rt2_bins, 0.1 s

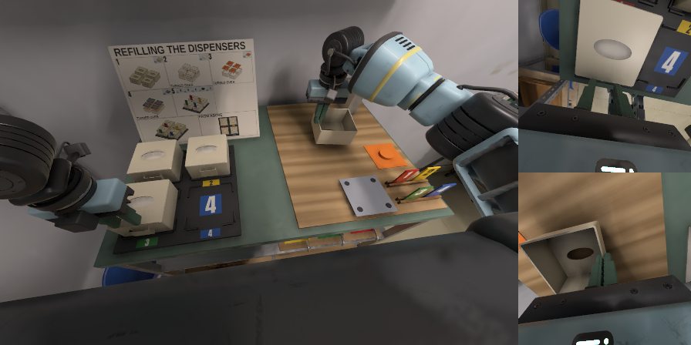R 635 -273 928, 1 0 -100, 17 99 0, 2. L 347 251 948, 1 0 -100, 1 -100 0, 31. Base. Head -8 55. Camera 184 -10 1301, 57 -8 -82, -14 -99 0

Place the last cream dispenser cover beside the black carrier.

0 119 140 131 128 129 99 255 141 129 128 128 128 128 254 128 128 128 128 128
